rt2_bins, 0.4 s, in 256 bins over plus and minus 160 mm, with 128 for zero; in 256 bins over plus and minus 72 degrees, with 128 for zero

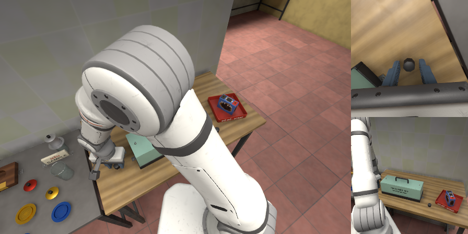R 206 434 768, 0 1 -100, -16 99 1, 38. Base. Head 8 53. Camera -3 161 1410, 60 9 -79, 14 -99 0

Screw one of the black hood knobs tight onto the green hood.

0 128 128 128 128 128 128 255 128 128 128 128 128
